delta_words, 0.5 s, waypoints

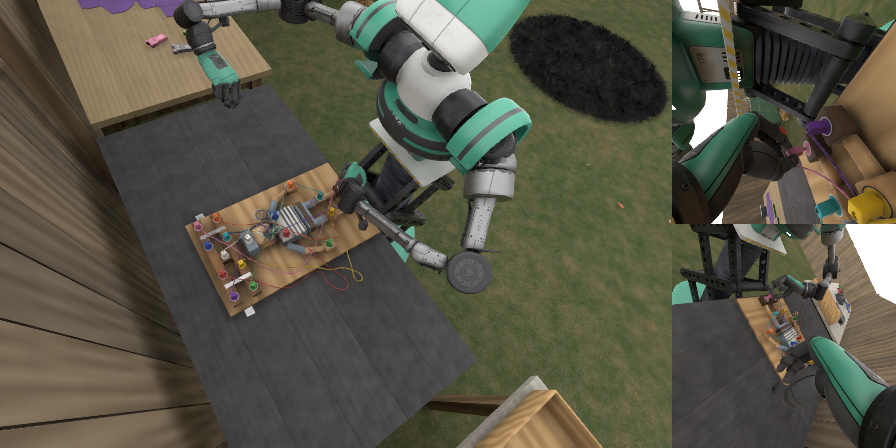R -233 704 749, -11 98 -17, 83 0 -56, 11, tips 22 31 124, 21 63 126, 5 50 120, -9 33 67, -20 34 60. L 121 854 611, -45 71 54, -76 0 -65, 1, tips 23 -35 124, 21 -59 126, 5 -44 116, -9 -33 67, -20 -34 60. Base. Camera 928, 11 88 46, 99 -12 0

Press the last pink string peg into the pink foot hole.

R right 0 open 1t500500500i500500500m500500500r500500500l501500500 L down 5 close 1t501492498i499508497m500500500r500500501l501500500
